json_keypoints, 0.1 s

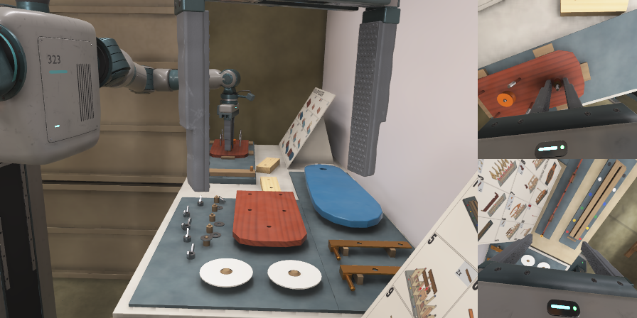R 619 -471 283, 0 0 -100, -86 -50 0, 128. L 328 681 42, 0 0 -100, -2 -100 0, 31. Base. Camera 636 -765 360, -18 95 -24, 98 19 2
{"right": {"points": [618.5, -471.1, 403.4, 682.5, -434.0, 283.4, 554.6, -508.4, 283.4]}, "left": {"points": [327.8, 680.7, 162.4, 327.1, 655.2, 42.4, 328.1, 705.8, 42.3]}, "base": [0.0, 0.0, 0.000]}

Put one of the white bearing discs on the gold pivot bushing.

{"right": {"points": [618.5, -471.4, 403.4, 682.5, -434.1, 283.5, 554.5, -508.6, 283.4]}, "left": {"points": [327.7, 680.9, 173.7, 327.0, 655.5, 53.8, 328.0, 706.1, 53.7]}, "base": [0.0, -0.1, 0.000]}
